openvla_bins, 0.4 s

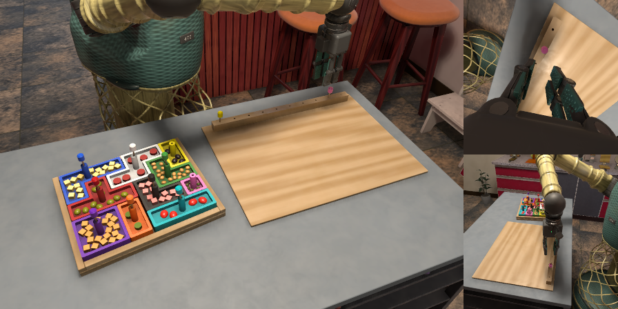R 280 -237 1154, -1 72 70, 53 60 -61, 32. Base. Camera 748, 2 -73 -69

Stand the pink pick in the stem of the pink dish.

157 126 158 128 128 128 73 128 128 128
